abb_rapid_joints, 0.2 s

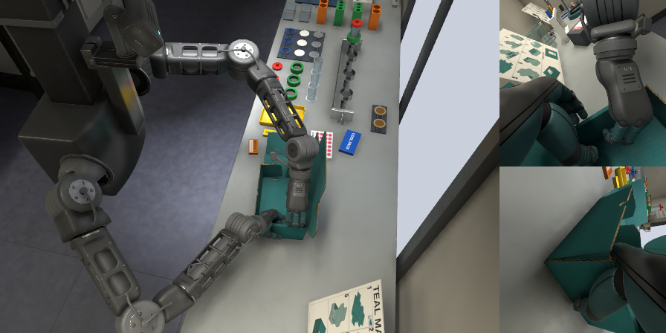R joints 47 47 -73 110 44 -43 -37, 523 -93 21, 58 -11 -80, 1 99 -13, 3, tips 14 37 123, 18 56 123, 5 56 124, -13 55 121. L joints 87 17 -101 75 113 -47 -40, 558 -63 112, 0 0 -100, -5 100 0, 43, tips 15 -18 124, 21 -75 125, 4 -76 126, -13 -76 122. Torso joints 312. Base. Camera 530 -656 1178, -10 58 -81, 99 13 -2
T_ROB_R: MoveAbsJ [46.8,46.6,-72.8,110.0,44.4,-42.7,-37.2], vmax, fine, tool0;
T_ROB_R: g_MoveTo 3.3;
T_ROB_R: Set_thumb [14.3,37.5,123.5];
T_ROB_R: Set_index [17.9,55.7,123.4];
T_ROB_R: Set_middle [4.5,55.7,123.7];
T_ROB_R: Set_ring [-12.9,54.8,120.8];
T_ROB_L: MoveAbsJ [86.5,17.5,-100.5,75.1,113.1,-47.3,-40.5], vmax, fine, tool0;
T_ROB_L: g_MoveTo 42.8;
T_ROB_L: Set_thumb [15.0,-18.0,124.2];
T_ROB_L: Set_index [21.1,-75.5,125.2];
T_ROB_L: Set_middle [4.0,-76.1,125.7];
T_ROB_L: Set_ring [-12.6,-75.8,121.8];
Set_torso [312.4];
Set_base [0.0,0.0,0.0];

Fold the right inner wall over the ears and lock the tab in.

T_ROB_R: MoveAbsJ [45.5,46.4,-73.2,109.3,41.6,-41.7,-36.4], vmax, fine, tool0;
T_ROB_R: g_MoveTo 0.4;
T_ROB_R: Set_thumb [19.2,71.1,105.6];
T_ROB_R: Set_index [19.4,40.4,116.9];
T_ROB_R: Set_middle [4.8,48.5,120.5];
T_ROB_R: Set_ring [-11.7,50.6,119.4];
T_ROB_L: MoveAbsJ [85.2,17.0,-100.1,73.8,113.3,-47.8,-42.7], vmax, fine, tool0;
T_ROB_L: g_MoveTo 43.1;
T_ROB_L: Set_thumb [15.2,-17.7,124.3];
T_ROB_L: Set_index [21.1,-75.7,125.1];
T_ROB_L: Set_middle [4.1,-75.9,125.6];
T_ROB_L: Set_ring [-12.7,-75.7,121.8];
Set_torso [311.5];
